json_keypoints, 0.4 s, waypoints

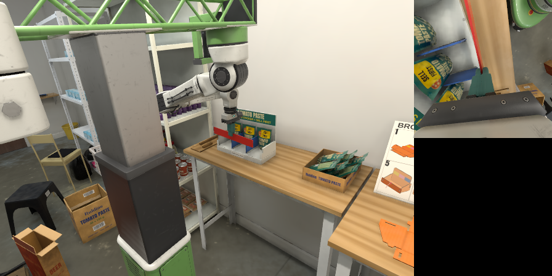R 600 219 146, 1 2 -100, -99 16 -1, 3. Base. Camera -354 -544 631, 65 66 -38, 68 -73 -9
{"arm": {"points": [598.4, 216.7, 265.8, 611.0, 217.0, 145.9, 588.4, 220.6, 145.7]}, "base": [0.0, 0.0, 0.000]}

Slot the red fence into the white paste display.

{"arm": {"points": [614.6, 195.2, 240.6, 626.2, 196.3, 120.7, 606.2, 197.4, 120.5]}, "base": [0.1, -0.1, 0.000]}
